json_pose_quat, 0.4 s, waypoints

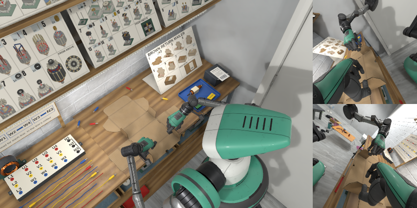R 422 -93 60, 3 15 -99, 11 98 15, 11, tips 17 31 104, 17 69 108, 6 44 74, -10 41 66, -21 39 60. L 421 97 58, 2 -14 -99, -11 98 -14, 10, tips 17 -32 103, 17 -69 108, 6 -43 74, -10 -40 66, -21 -39 60. Base. Camera -110 576 1410, 44 -43 -79, -69 -73 1
{"right": {"position": [0.422, -0.093, 0.060], "rotation": [0.010, 0.056, 0.996, 0.075], "gripper": 0.011, "thumb": [0.017, 0.031, 0.104], "index": [0.017, 0.069, 0.108], "middle": [0.006, 0.044, 0.074], "ring": [-0.010, 0.041, 0.066], "little": [-0.021, 0.039, 0.060]}, "left": {"position": [0.421, 0.097, 0.058], "rotation": [0.006, -0.053, 0.996, -0.069], "gripper": 0.010, "thumb": [0.017, -0.032, 0.103], "index": [0.017, -0.069, 0.108], "middle": [0.006, -0.043, 0.074], "ring": [-0.010, -0.040, 0.066], "little": [-0.021, -0.039, 0.060]}, "base": [0.000, 0.000, 0.000]}

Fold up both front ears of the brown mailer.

{"right": {"position": [0.421, -0.045, 0.026], "rotation": [0.010, 0.055, 0.994, 0.098], "gripper": 0.015, "thumb": [0.018, 0.026, 0.107], "index": [0.017, 0.068, 0.108], "ring": [-0.010, 0.040, 0.066]}, "left": {"position": [0.421, 0.050, 0.023], "rotation": [0.005, -0.053, 0.995, -0.088], "gripper": 0.015, "thumb": [0.018, -0.026, 0.108], "middle": [0.006, -0.044, 0.074]}, "base": [0.000, 0.000, 0.001]}
